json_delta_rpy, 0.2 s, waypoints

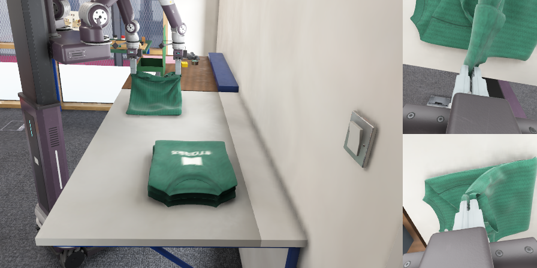R 496 -223 181, 0 0 -100, -67 -75 0, 3. L 320 -72 178, 0 0 -100, -66 -75 0, 7. Base. Camera -658 -1576 632, 64 64 -41, 72 -69 5

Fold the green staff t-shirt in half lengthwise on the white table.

{"right": {"position": {"x": 9.1, "y": 13.5, "z": -19.4}, "rotation": {"roll": 0.1, "pitch": -0.2, "yaw": 0.0}, "grip": 0.06}, "left": {"position": {"x": 9.5, "y": 13.1, "z": -18.7}, "rotation": {"roll": 0.0, "pitch": -0.2, "yaw": 0.0}}}
